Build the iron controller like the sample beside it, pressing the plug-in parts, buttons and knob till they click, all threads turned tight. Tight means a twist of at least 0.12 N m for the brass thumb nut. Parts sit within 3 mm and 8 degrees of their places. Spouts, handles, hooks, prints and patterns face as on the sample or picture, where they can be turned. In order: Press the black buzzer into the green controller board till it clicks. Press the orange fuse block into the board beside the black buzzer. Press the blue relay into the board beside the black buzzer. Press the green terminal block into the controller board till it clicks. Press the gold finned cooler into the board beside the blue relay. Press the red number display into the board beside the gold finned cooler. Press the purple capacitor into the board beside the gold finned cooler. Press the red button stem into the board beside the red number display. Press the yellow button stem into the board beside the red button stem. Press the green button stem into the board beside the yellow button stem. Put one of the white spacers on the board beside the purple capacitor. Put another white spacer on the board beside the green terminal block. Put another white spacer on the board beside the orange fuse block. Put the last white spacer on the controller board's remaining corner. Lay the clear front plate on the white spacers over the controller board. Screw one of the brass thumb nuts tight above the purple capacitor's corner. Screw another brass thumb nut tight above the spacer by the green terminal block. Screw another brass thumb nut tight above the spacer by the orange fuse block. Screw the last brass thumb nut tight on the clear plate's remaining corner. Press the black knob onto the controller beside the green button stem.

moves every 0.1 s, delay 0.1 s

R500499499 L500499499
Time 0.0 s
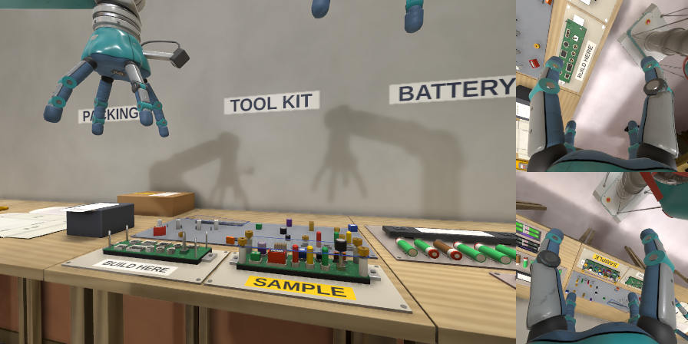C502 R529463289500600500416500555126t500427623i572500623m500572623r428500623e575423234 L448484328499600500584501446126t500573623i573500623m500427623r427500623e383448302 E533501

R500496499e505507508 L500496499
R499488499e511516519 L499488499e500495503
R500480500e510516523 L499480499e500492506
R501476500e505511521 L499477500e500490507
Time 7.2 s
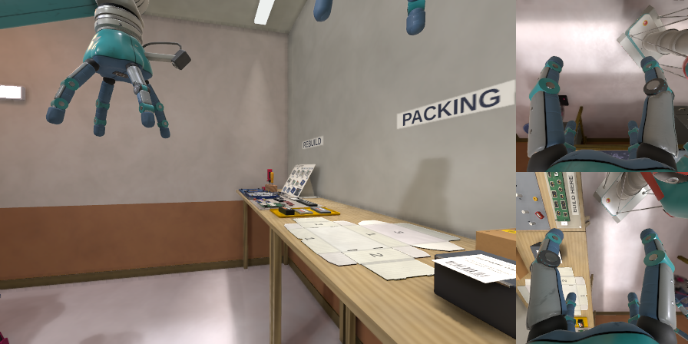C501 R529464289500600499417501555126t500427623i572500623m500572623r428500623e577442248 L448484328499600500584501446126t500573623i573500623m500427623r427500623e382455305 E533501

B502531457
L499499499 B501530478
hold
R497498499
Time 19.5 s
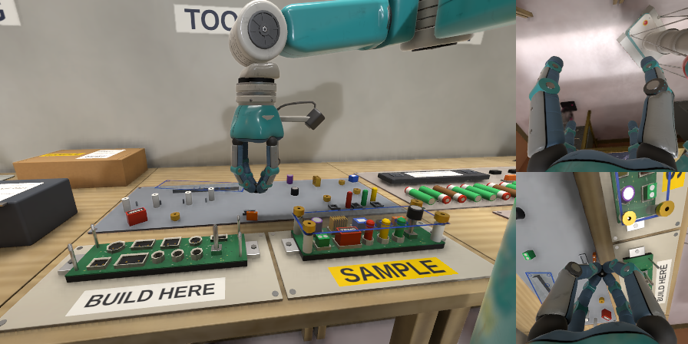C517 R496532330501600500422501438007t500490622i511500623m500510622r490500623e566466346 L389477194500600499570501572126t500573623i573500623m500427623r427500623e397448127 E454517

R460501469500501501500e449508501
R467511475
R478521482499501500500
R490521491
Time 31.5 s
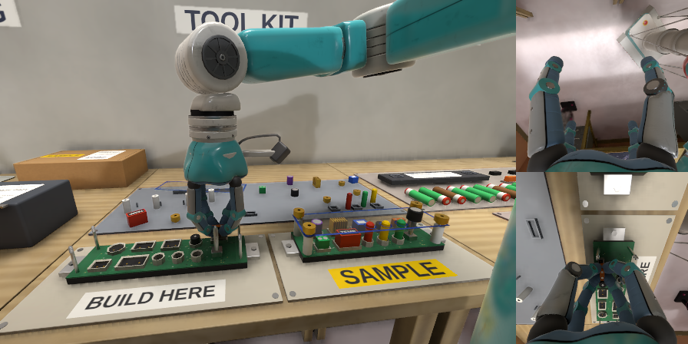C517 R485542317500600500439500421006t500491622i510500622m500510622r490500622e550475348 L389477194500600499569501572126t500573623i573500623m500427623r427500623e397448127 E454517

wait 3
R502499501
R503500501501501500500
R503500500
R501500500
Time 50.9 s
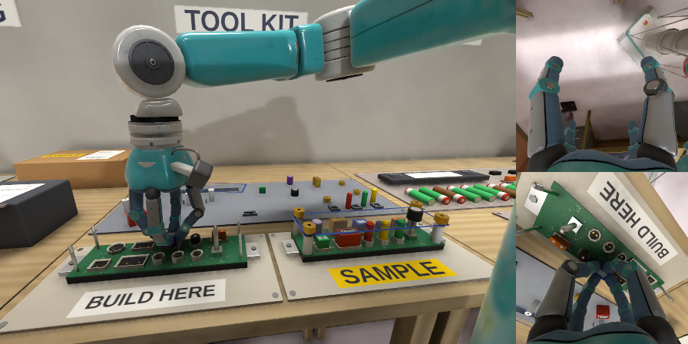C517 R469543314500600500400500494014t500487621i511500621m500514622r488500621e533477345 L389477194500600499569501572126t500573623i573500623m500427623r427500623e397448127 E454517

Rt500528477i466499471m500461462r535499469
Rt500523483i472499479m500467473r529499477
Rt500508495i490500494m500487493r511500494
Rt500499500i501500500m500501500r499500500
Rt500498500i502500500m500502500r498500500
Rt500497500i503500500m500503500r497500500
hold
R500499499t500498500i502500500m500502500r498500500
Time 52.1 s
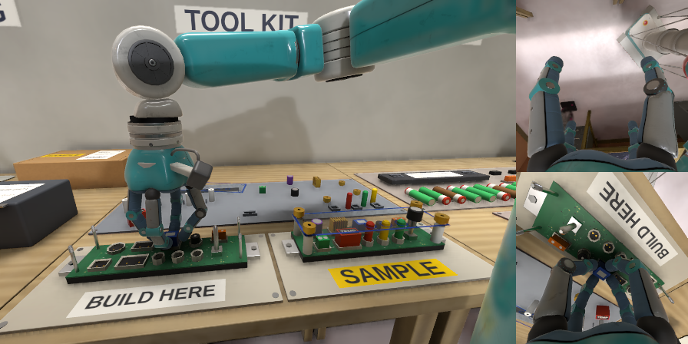C517 R469543314500600500400500494022t500482622i516500621m500518622r484500622e533477345 L389477194500600499569501572126t500573623i573500623m500427623r427500623e397448127 E454517

R501491499t500498501i503500501m500501500r497500501
Rm500501500
hold
Rt500504500i497500500m500496500r504500500
Rt500505500i496500500r505500500
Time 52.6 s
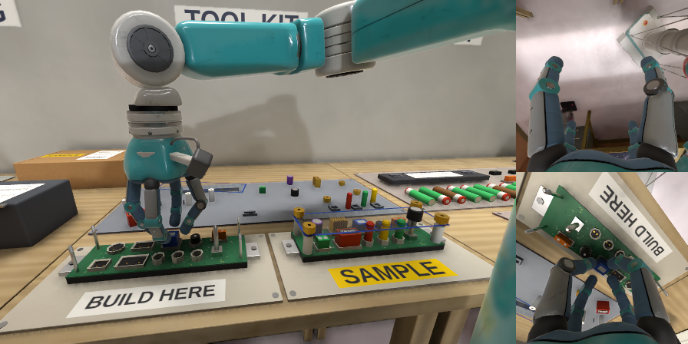C517 R469540314500600500400500494026t500480623i520500623m500520623r480500623e533475345 L389477194500600499569501572126t500573623i573500623m500427623r427500623e397448127 E454517

Rt500505500m500495500
Rt500505500i496500500m500495500r505500500
Rt500505500i496500500m500495500r505500500
Rt500505500i496500500m500495500r505500500
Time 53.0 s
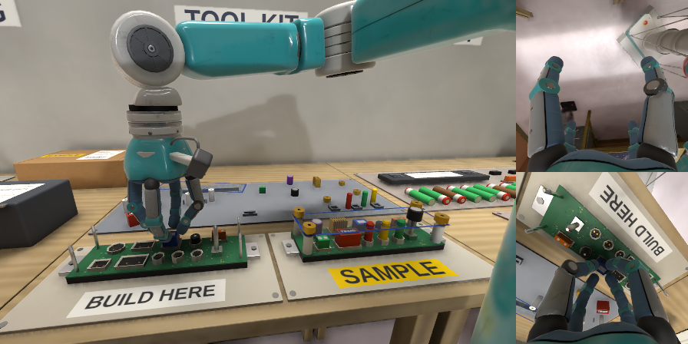C517 R469540314500600500400500494016t500485623i516500623m500515623r485500623e533475345 L389477194500600499569501572126t500573623i573500623m500427623r427500623e397448127 E454517

Rt500505500i496500500m500495500r505500500
Rt500505500i496500500m500495500r505500500
Rt500505500i496500500m500495500r506500500
Rt500505500i495500500m500494500r506500500
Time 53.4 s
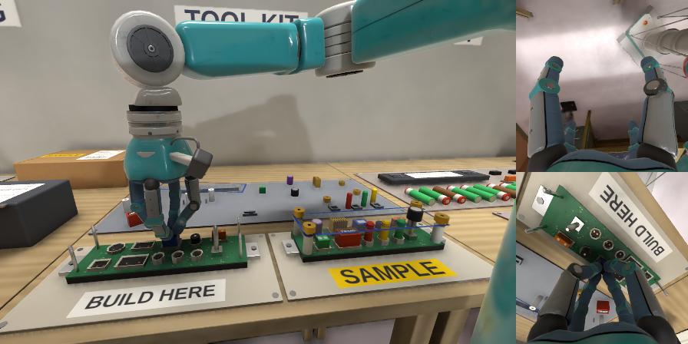C517 R469540314500600500400500494005t500491623i512500623m500510623r490500624e533475345 L389477194500600499569501572126t500573623i573500623m500427623r427500623e397448127 E454517

R500499499t500505499i495500500m500494499r506500499
R500501499t500504499i495500500m500495499
R500504499i494500500
R500507499t500505497i495500497m500493496r508500496
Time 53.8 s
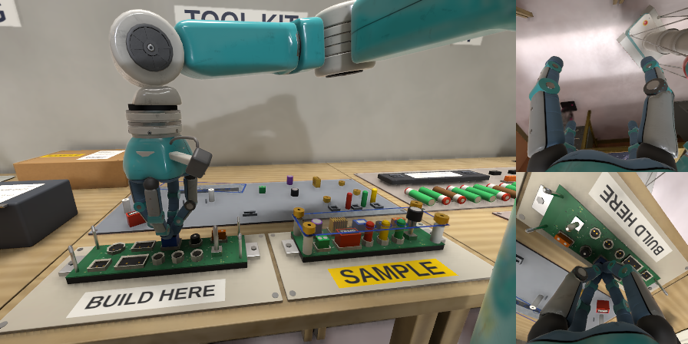C517 R469540314500600500400500494000t500494624i509500624m500507625r492500625e533475345 L389477194500600499569501572126t500573623i573500623m500427623r427500623e397448127 E454517

R501509499t500512493i485500491m500483490r518500490
R501512500t500524482i469500474m500467473r534500473
R501513499t500533471i460500456m500458454r543500453
R501515498t500533470i460500455m500459452r543500452
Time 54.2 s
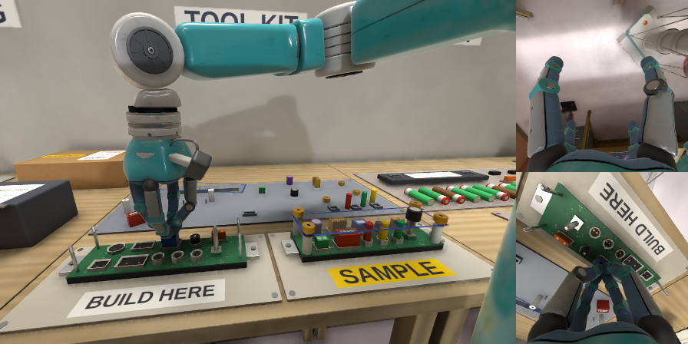C517 R468541315499600501400499494000t500495623i507500623m500505624r494500624e533475345 L389477194500600499569501572126t500573623i573500623m500427623r427500623e397448127 E454517

R501515498
hold
hold
R501508499499500499500
R500500500500500500500
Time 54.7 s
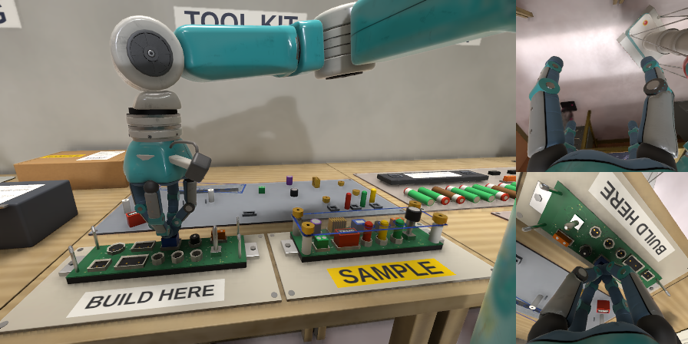C517 R468541315499600501400499494000t500496623i506500622m500504623r494500623e533476346 L389477194500600499569501572126t500573623i573500623m500427623r427500623e396448127 E454517

R502494502
R504488506500499500500
R511487516500495500500
R517490527500489500500t500531471i461500457m500460454r542500453
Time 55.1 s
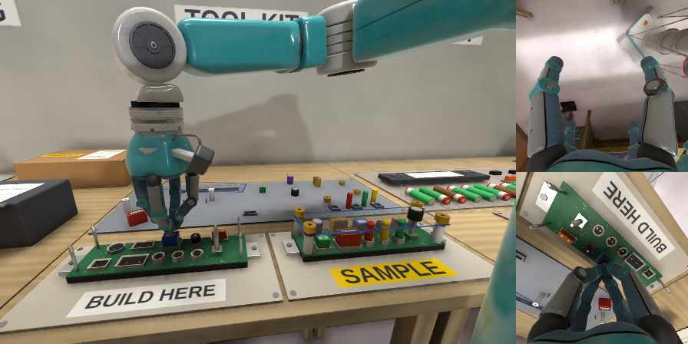C517 R469539316500600501400500493000t500496623i506500622m500504623r494500624e535474345 L389477194500600499569501572126t500573623i573500623m500427623r427500623e397448127 E454517

R523494536500481500500t500522481i470500472m500469470r533500469
R526497540500474500500t500501494i493500492m500493491r508500490
R527498542500468499500t500485500i513500500m500514499r487500499e534494503
R526498542500465499500t500484501i515500501m500516501r485500500e532494500
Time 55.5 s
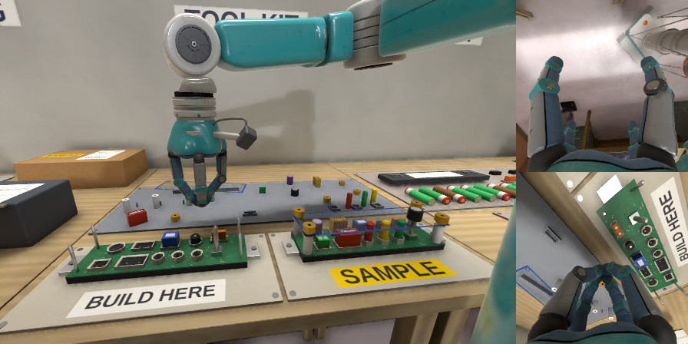C517 R478536331499600501406499467000t500495622i506500622m500505623r494500623e548472347 L389477194500600499570501572126t500573623i573500623m500427623r427500623e397448127 E454517

R526499542500464500500m500515502e529495499
R526499542500464500500t500493501e525497498
R526499542500466500500e523495497
R526499540501469499500e520498497
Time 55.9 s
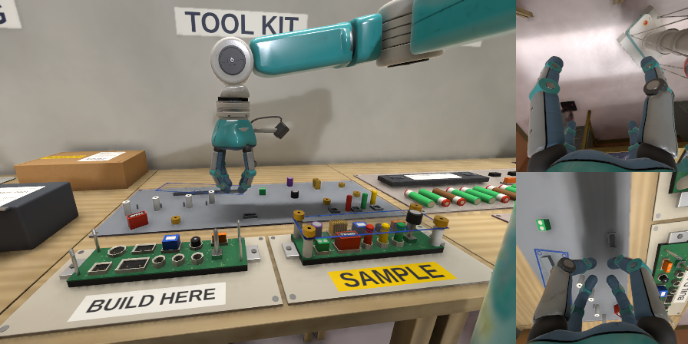C517 R489537349499600500435499424027t500480623i520500623m500520623r480500623e561470347 L389478194500600499569501572126t500573623i573500623m500427623r427500623e397448126 E454517

R523498538501476499500e516498497
R521499533500483500500
R515499524500490500500
R510498515
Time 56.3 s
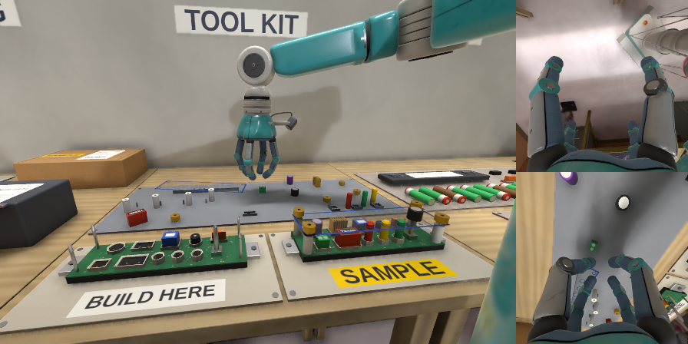C517 R499536366500600499467499406029t500479623i521500623m500521623r479500623e568468346 L389477194500600499570501572126t500573623i573500623m500427623r427500623e397448127 E454517

R505498507
hold
hold
hold
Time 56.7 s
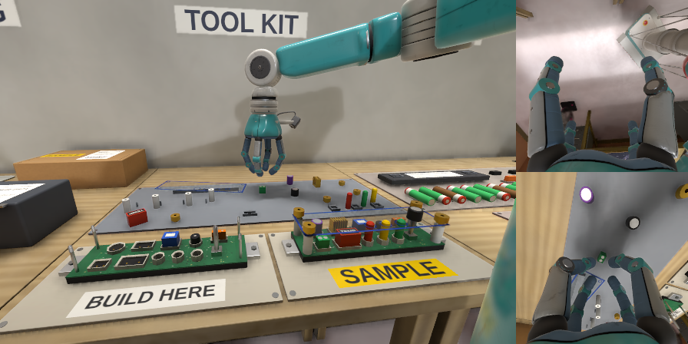C517 R502536370500600500470500405029t500479623i521500623m500521623r479500623e569468346 L389477194500600499569501572126t500573623i573500623m500427623r427500623e397448127 E454517

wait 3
R500506500
R500513500
R501519500
R501520500t500504500i496500500m500496500r505500500
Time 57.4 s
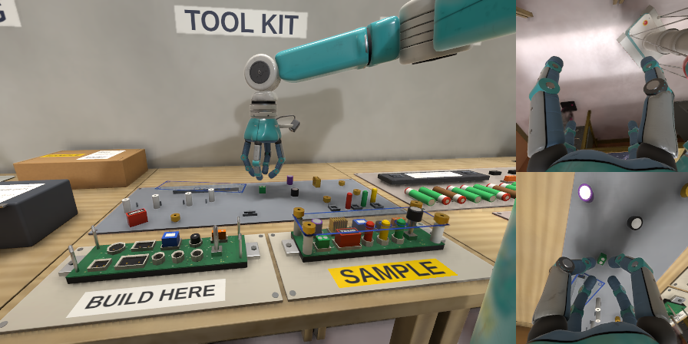C517 R502539370500600500470500405029t500479623i521500623m500521623r479500623e569470346 L389477194500600499569501572126t500573623i573500623m500427623r427500623e397448127 E454517

R501515500501500500500t500511500i488500500m500488500r511500500
R500509500t500505498i492500497m500492497r508500497
R500504499t500502500i497500500m500498500r503500500
Rt500503500i498500500m500496500r502500500
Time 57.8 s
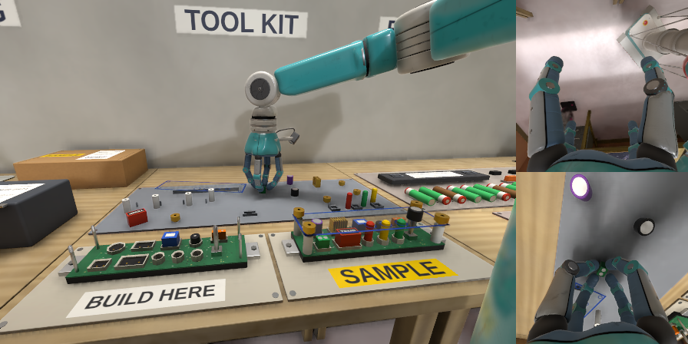C517 R502546371500600500470500405015t500486623i514500623m500514623r486500623e568473346 L389477194500600499569501572126t500573623i573500623m500427623r427500623e397448127 E454517

Rt500509497i487500494m500488495r513500494
Rt500514493i480500489m500481489r520500489
Rt500516489i474500482m500476483r526500482
Rt500517488i471500479m500474480r529500479
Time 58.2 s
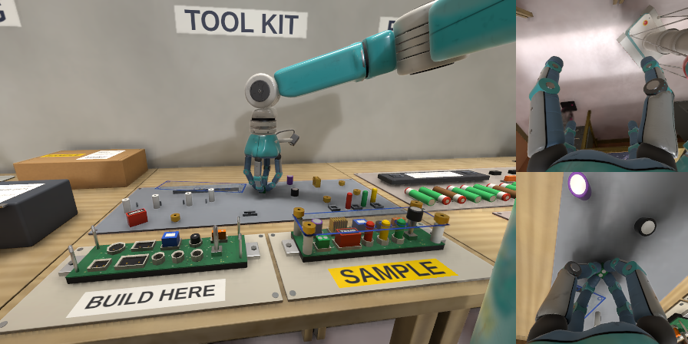C517 R502547370500600500470500405008t500490622i513500622m500511622r488500622e568473346 L389477194500600499569501572126t500573623i573500623m500427623r427500623e397448127 E454517

Rr528500479
Rm500475481
hold
hold
R500492499
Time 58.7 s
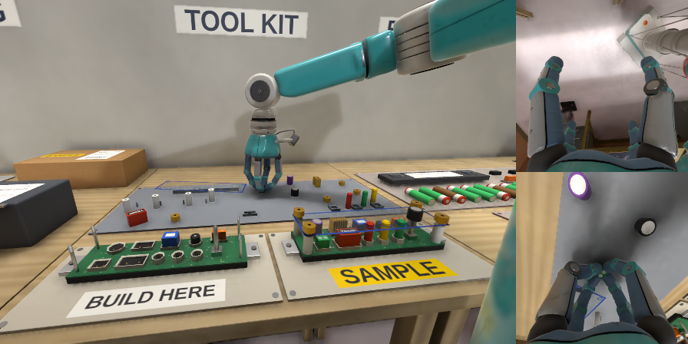C517 R502547370500600500470500405006t500491621i512500622m500510621r489500622e568473346 L389477194500600499569501572126t500573623i573500623m500427623r427500623e397448127 E454517

R499484497
R492479488
R484480478
R476486468500499500500
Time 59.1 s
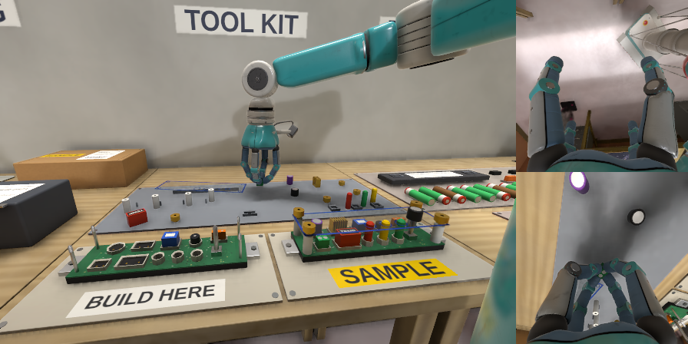C517 R499540367500600501470500405006t500491621i512500622m500510621r489500622e568471346 L389477194500600499569501572126t500573623i573500623m500427623r427500623e397448127 E454517

R471492462500498500500e478499503
R469496460500498500500e474500503
R469498460500497500500e472503503
R470499459499497500500e470504502
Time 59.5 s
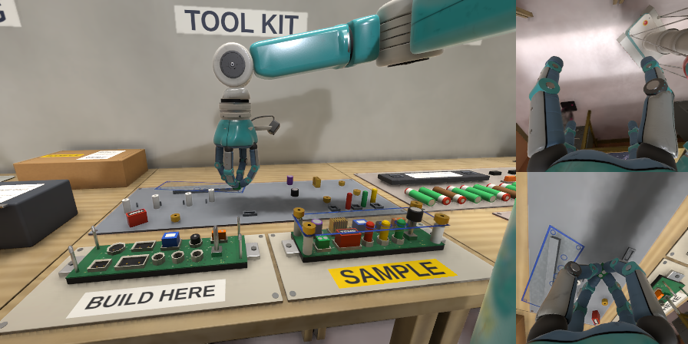C517 R487538351500600501472501404006t500491621i512500622m500510621r489500622e560470347 L389477194500600499570501572126t500573623i573500623m500427623r427500623e397448127 E454517

R470499459499497500500
R469499460500497500500
R469499460500498500500
R469499460500498500500
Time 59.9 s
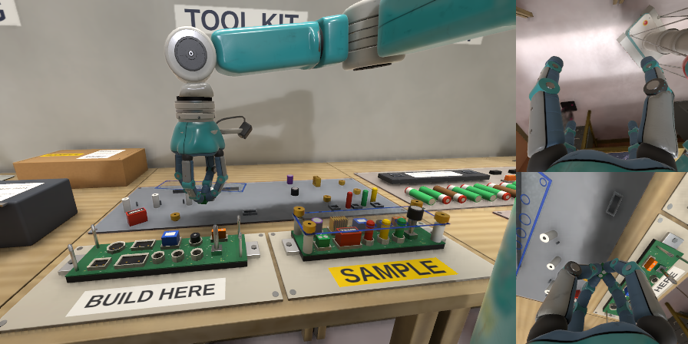C517 R473537333500600500477500403006t500491621i512500622m500510621r489500622e546472347 L389477194500600499569501572126t500573623i573500623m500427623r427500623e397448127 E454517

R469499460500497500500
R469499459
R470500460500498501500
R473501464500498501500e463502485
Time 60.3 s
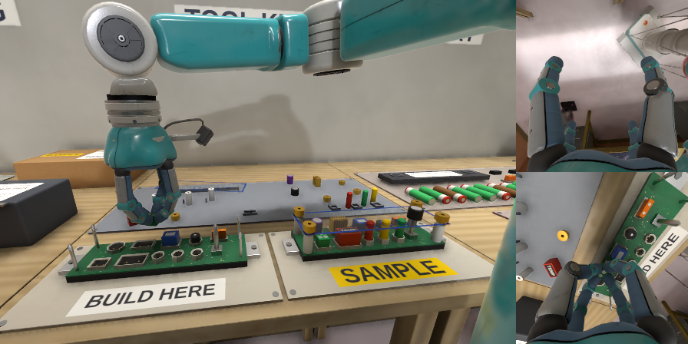C517 R459538315501600500480500402006t500491621i512500622m500510621r489500622e528475344 L389477194500600499569501572126t500573623i573500623m500427623r427500623e397448127 E454517

R477504469
R485507479
R492509489
R497506496
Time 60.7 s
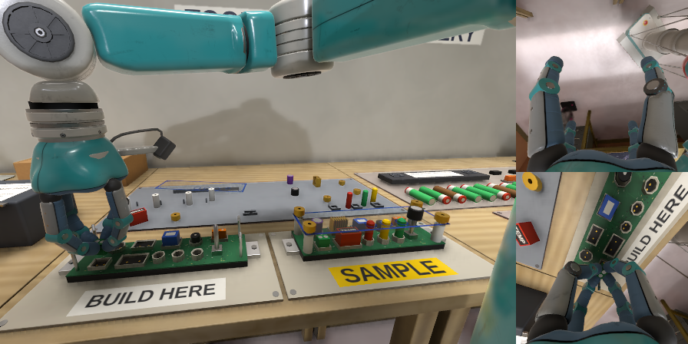C517 R451540304500600501481501402006t500491621i512500622m500510621r489500622e515476338 L389477194500600499570501572126t500573623i573500623m500427623r427500623e397448127 E454517

hold
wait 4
R501498499
hold
hold
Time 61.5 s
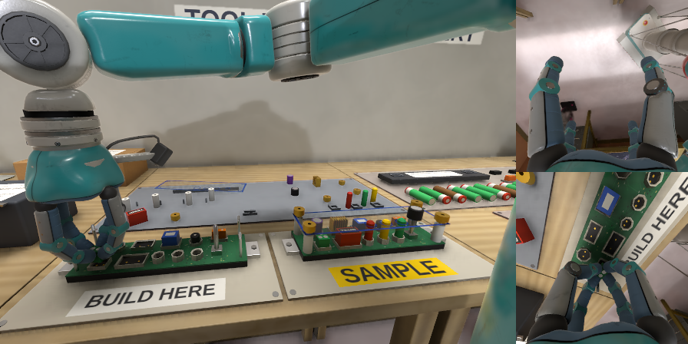C517 R450542303500600500481500402006t500491621i512500622m500510621r489500622e514478337 L389477194500600499569501572126t500573623i573500623m500427623r427500623e397448127 E454517

R500499500500495500500
R500499500500490500500
R501500500500488500500
R501500500500488500500
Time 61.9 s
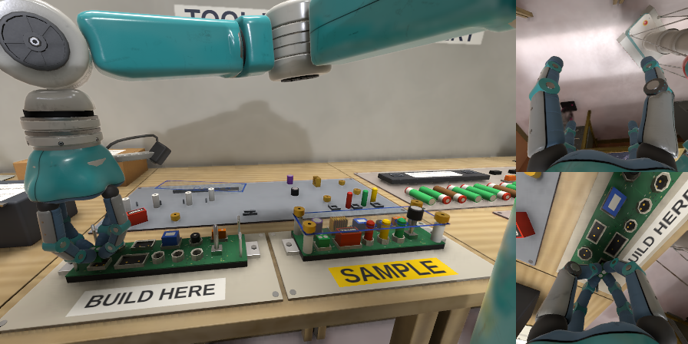C517 R450542303500600500491500400006t500491621i512500622m500510621r489500622e514478337 L389477194500600499569501572126t500573623i573500623m500427623r427500623e397448127 E454517

hold
R500500499500498500500
R501501499
R501501500t500515490i471501478m500475482
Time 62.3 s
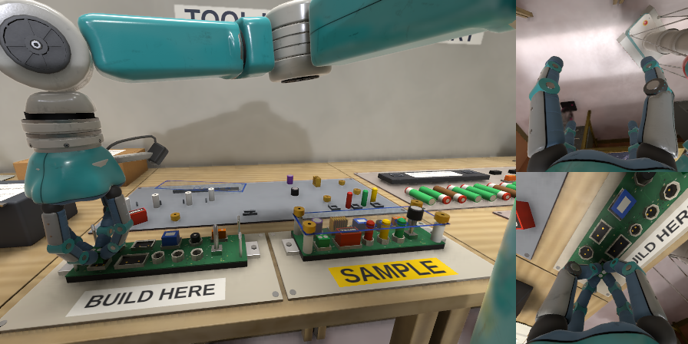C517 R450542303500600500500500400006t500491621i512500622m500510621r489500622e514478337 L389477194500600499569501572126t500573623i573500623m500427623r427500623e397448127 E454517

R501502500
R500502499
R500501499
hold
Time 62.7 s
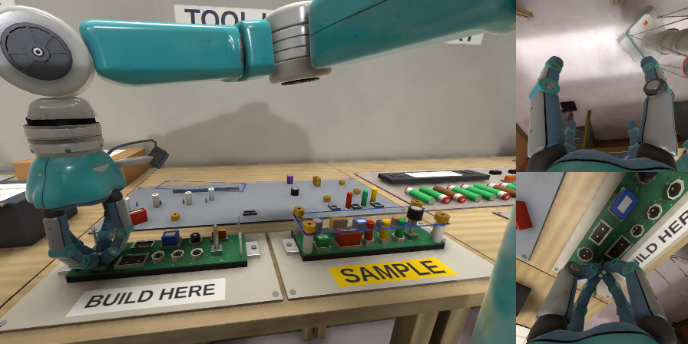C517 R450543303500600500500500400006t500491621i512500622m500510621r489500622e514479337 L389477194500600499569501572126t500573623i573500623m500427623r427500623e397448127 E454517

hold
Rt500523482i463500465m500467469r537500465
Rt500519486i468500474m500471477r532500474
Rt500507496i488500493m500489494r512500493
Rt500499500i501500500m500501500r499500500
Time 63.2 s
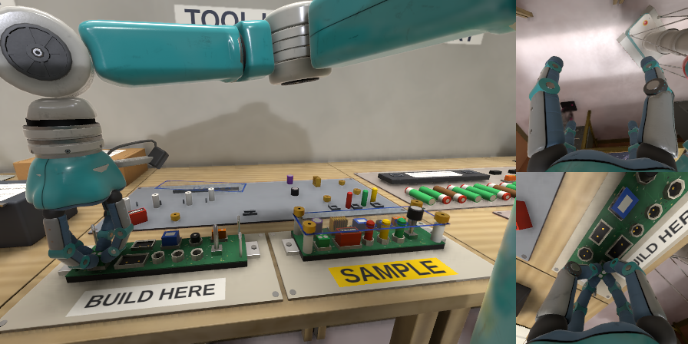C517 R450544303500600500500500400006t500491621i512500622m500510621r489500622e514479337 L389477194500600499569501572126t500573623i573500623m500427623r427500623e397448127 E454517

Rt500497500i502500500m500502500r498500500
Rt500497500i503500500m500503500r497500500
Rt500497500
Ri502500500m500502500r498500500
Rt500499500i501500500
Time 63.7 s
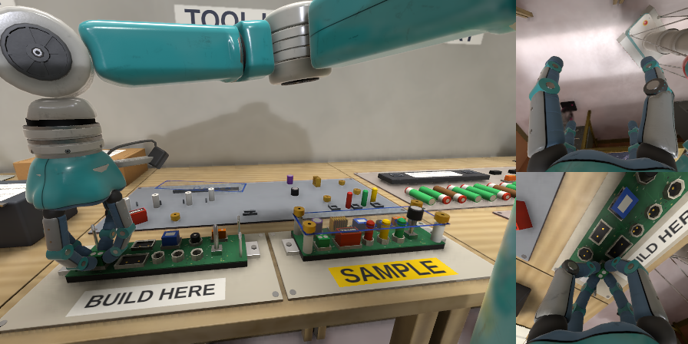C517 R450544303500600500500500400013t500487621i515500622m500513621r485500622e514479337 L389477194500600499569501572126t500573623i573500623m500427623r427500623e397448127 E454517

R500497500
R501492499t500498501i501500501m500503501r498500501
R501487499t500497501i502500501m500503501r498500501
R501490499r498500501
Rt500498501m500502501
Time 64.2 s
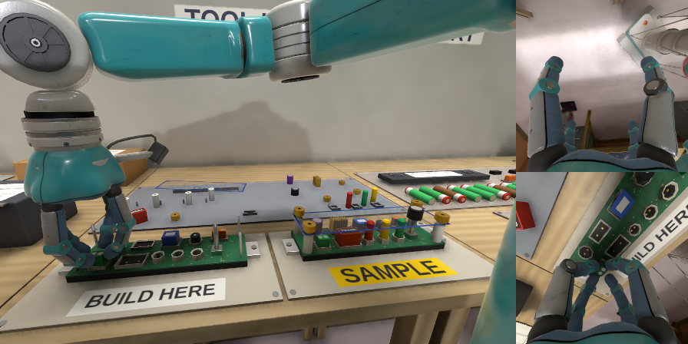C517 R450541303500600500500500400017t500485622i516500623m500515622r484500623e514477337 L389477194500600499569501572126t500573623i573500623m500427623r427500623e397448127 E454517

hold
Rt500502501i497500500m500498501r504500500
Rt500504500i496500500m500496500r505500500
Rt500504500i496500500
Rt500505500i495500500m500495500r506500500
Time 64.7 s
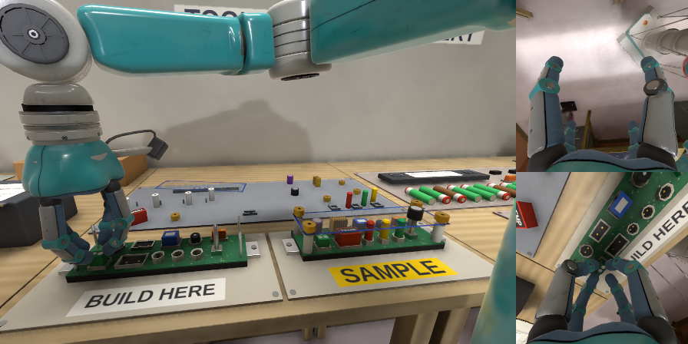C517 R450540303500600500500500400016t500486623i515500623m500515623r485500623e514477337 L389477194500600499569501572126t500573623i573500623m500427623r427500623e397448127 E454517

Rt500504500i495500500m500495500r506500499
Rt500504500i495500500r506500499
Rt500504500i495500500m500495500r506500499
Rt500504500i495500500m500495500r505500500
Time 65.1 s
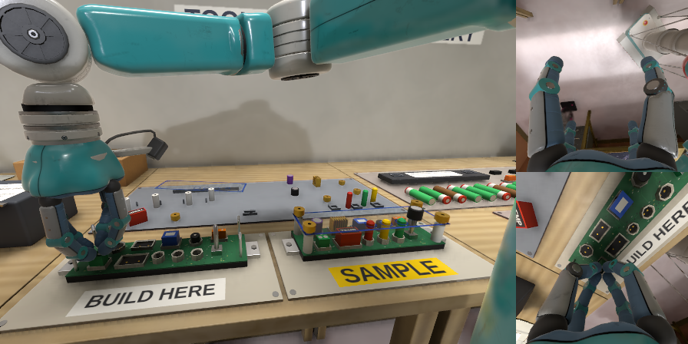C517 R450540303500600500500500400007t500490623i510500623m500510623r490500623e514477337 L389477194500600499569501572126t500573623i573500623m500427623r427500623e397448127 E454517

Rt500504500i495500500m500495500r505500500
Rt500505500i494500500m500494500r506500500
Rt500502499i496500498m500496498r504500498
R501502500t500505497i492500496m500491496r509500496
